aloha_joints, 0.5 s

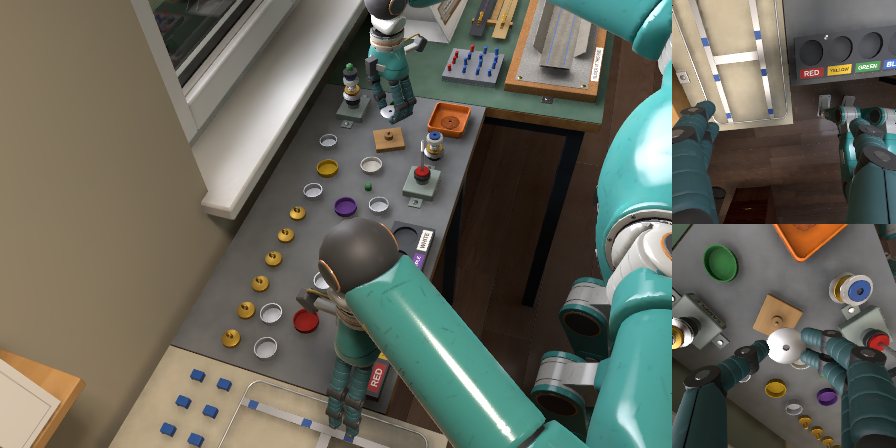R joints 125 48 -74 82 97 -95 -93, 579 -72 98, 1 0 -100, -90 43 0, 29, tips 0 -23 145, 12 24 146, -12 23 146. L joints -51 93 103 115 111 -104 115, 331 460 175, 0 0 -100, 0 -100 0, 126, tips 0 75 145, 12 -74 147, -12 -74 147. Torso joints 306. Base. Camera 154 717 834, 39 -51 -77, -86 -50 -11
[-0.889, 1.615, 1.801, 2.010, 1.943, -1.813, 2.001, 1.00, 0.000, 0.075, 0.145, 0.012, -0.074, 0.147, -0.012, -0.074, 0.147, 2.178, 0.845, -1.284, 1.424, 1.701, -1.664, -1.627, 0.23, 0.000, -0.023, 0.145, 0.012, 0.024, 0.146, -0.012, 0.023, 0.146, 0.306, 0.000, 0.000, 0.000]

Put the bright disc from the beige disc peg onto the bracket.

[-0.889, 1.614, 1.801, 2.010, 1.943, -1.813, 2.001, 1.00, 0.000, 0.075, 0.145, 0.012, -0.074, 0.147, -0.012, -0.074, 0.147, 2.226, 0.824, -1.225, 1.498, 1.741, -1.736, -1.847, 0.11, 0.000, -0.010, 0.141, 0.012, 0.013, 0.143, -0.012, 0.014, 0.144, 0.306, 0.000, 0.000, 0.000]
